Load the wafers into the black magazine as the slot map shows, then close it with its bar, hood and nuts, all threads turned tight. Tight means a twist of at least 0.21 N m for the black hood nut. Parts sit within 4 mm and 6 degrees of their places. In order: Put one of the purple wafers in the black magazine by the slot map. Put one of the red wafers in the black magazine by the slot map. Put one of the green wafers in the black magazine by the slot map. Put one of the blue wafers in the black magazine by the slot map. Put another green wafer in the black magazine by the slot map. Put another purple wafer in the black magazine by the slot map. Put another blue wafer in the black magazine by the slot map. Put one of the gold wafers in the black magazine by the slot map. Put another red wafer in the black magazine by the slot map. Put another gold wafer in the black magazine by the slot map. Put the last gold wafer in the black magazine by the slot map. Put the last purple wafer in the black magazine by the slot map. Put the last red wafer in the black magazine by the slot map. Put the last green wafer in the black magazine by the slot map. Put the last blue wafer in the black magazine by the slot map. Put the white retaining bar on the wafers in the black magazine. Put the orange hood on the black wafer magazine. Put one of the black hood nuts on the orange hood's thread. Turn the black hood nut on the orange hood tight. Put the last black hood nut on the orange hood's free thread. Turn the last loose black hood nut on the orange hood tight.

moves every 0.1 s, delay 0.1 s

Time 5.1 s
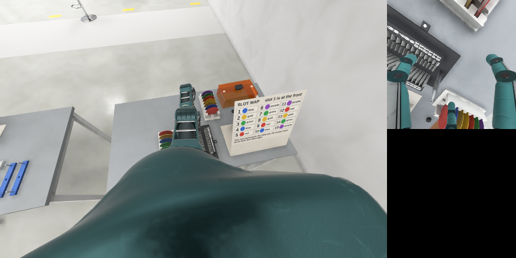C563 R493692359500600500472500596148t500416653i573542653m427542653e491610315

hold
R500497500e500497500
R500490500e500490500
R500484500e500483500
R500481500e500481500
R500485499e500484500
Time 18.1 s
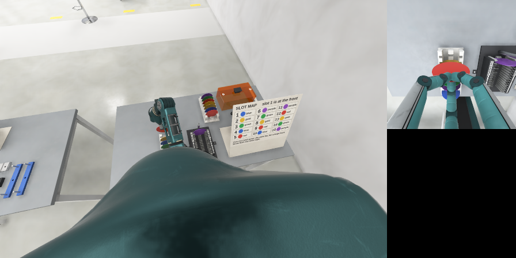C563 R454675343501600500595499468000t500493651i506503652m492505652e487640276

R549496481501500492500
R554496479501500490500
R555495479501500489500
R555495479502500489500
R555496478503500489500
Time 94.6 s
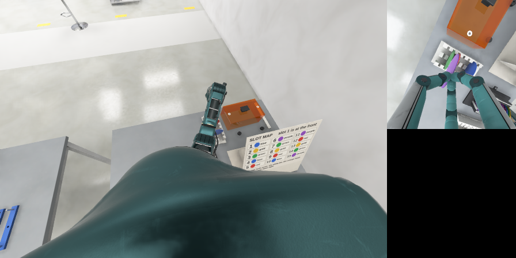C563 R533671374516599505522501403000t500490652i506503652m494504652e509631292

R507499435499500504500
R504500435498500504500
R501500436498501504500
R497500436499501504500
R493500435499500504500
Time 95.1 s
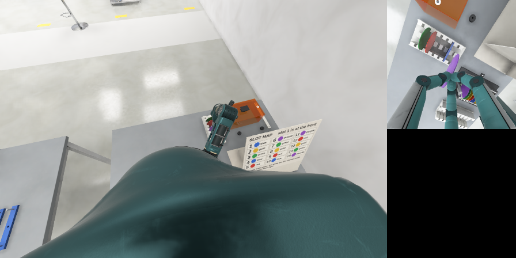C563 R535670340509599504522502402000t500490652i506503652m494504652e507643268

R490500436498500504500
R487500437498500504500
R483500439498500504500
R482502444499500504500
R485505456
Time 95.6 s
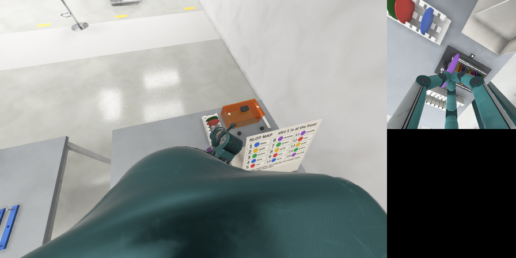C563 R528670303502600503521503402000t500490652i506503652m494504652e491647241

R489508469
R493513480498500501500
R496517487
R498521493
R499523498
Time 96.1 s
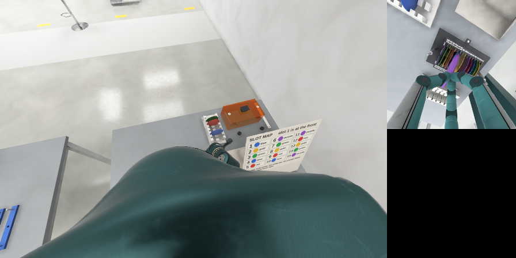C563 R524676290500600502521502402000t500490652i506503652m494504652e480645233

R500526500
R500530500
R500533499
R500532500
R500528500
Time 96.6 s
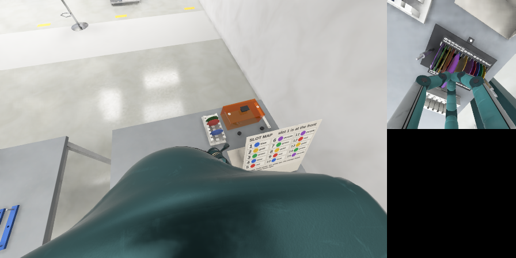C563 R524692289499600502521502402000t500490652i506503652m494504652e477644230

R500522500
R500512500
R499504500
hold
hold
